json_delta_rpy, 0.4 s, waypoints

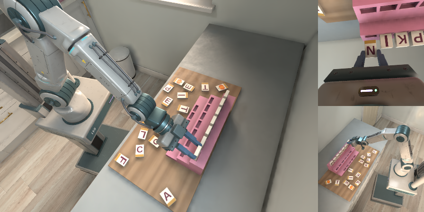R 668 -90 174, 80 -19 -57, 24 97 1, 35. Base. Camera 670 -281 718, -26 50 -83, 95 30 -11

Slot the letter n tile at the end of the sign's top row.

{"arm": {"position": {"x": 0.8, "y": 2.8, "z": -8.0}, "grip": 0.23}, "base": {"forward": 0.1, "left": 0.0, "turn_left": 0.0}}
